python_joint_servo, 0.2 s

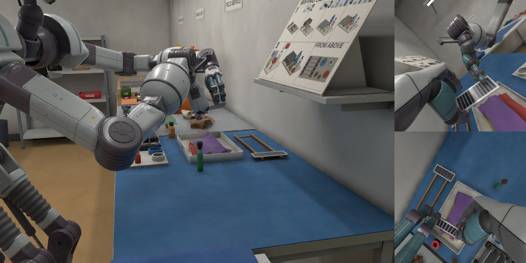R joints 85 4 -60 101 56 -92 147, 622 316 184, -14 85 -50, 38 -42 -82, 0, tips 21 48 153, 29 66 154, 5 65 154. L joints 69 74 -39 98 132 -57 -75, 690 377 209, 26 -36 -89, -21 88 -42, 64, tips 22 -16 154, 30 -100 154, 6 -100 155. Torso joints 418. Base. Camera 847 -1097 455, -16 96 -25, 99 16 -2
right.servo_j([1.488, 0.072, -1.047, 1.766, 0.969, -1.613, 2.572])
right.gripper.move(0.000)
right.move_thumb(0.021, 0.048, 0.153)
right.move_index(0.029, 0.066, 0.154)
right.move_middle(0.005, 0.065, 0.154)
left.servo_j([1.205, 1.295, -0.686, 1.707, 2.309, -1.001, -1.317])
left.gripper.move(0.064)
left.move_thumb(0.022, -0.016, 0.154)
left.move_index(0.030, -0.100, 0.154)
left.move_middle(0.006, -0.100, 0.155)
torso.move(0.418)
base.move(0.000, 0.000, 0.000)

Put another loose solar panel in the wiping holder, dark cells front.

right.servo_j([1.513, 0.078, -1.090, 1.813, 0.952, -1.643, 2.514])
right.move_thumb(0.022, 0.064, 0.147)
right.move_index(0.029, 0.057, 0.151)
right.move_middle(0.006, 0.059, 0.151)
left.servo_j([1.247, 1.268, -0.706, 1.678, 2.245, -1.036, -1.265])
